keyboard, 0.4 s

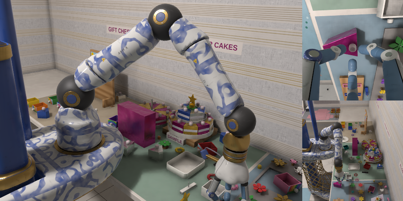R 222 527 585, 0 100 0, 97 0 23, 27, tips 0 -22 146, 19 11 146, -18 10 146. Base. Camera 1391, 1 36 93, 100 -2 0

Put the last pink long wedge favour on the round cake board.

> d1 f19 x9 thumb 0 4 1 index -3 -2 0 middle 3 -2 0
